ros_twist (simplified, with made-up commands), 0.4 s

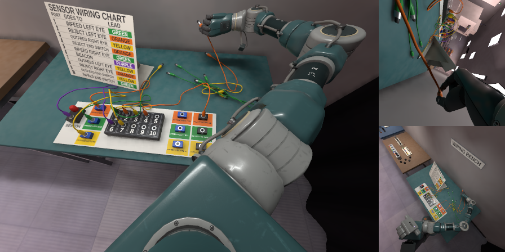R 543 -571 180, 97 -5 -26, 6 100 2, 2, tips 13 34 124, 16 58 125, 6 45 63, -10 43 56, -22 42 51. Base. Head -44 64. Camera 96 -50 520, 32 -30 -90, -70 -72 0

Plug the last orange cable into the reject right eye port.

twist: {linear: {x: -0.003, y: 0.059, z: 0.187}, angular: {x: -0.11, y: -0.61, z: 0.02}}
gripper: {position: 0.000}
thumb: {thumb_x: -0.004, thumb_y: -0.034, thumb_z: 0.018}
index: {index_x: -0.007, index_y: 0.031, index_z: 0.019}
middle: {middle_x: 0.000, middle_y: 0.000, middle_z: 0.000}
ring: {ring_x: 0.000, ring_y: 0.000, ring_z: 0.000}
little: {little_x: 0.000, little_y: 0.000, little_z: 0.000}
cmd_vel: {linear: {x: 0.000, y: 0.000}, angular: {z: 0.000}}
head: {pan: 0.00, tilt: 0.00}
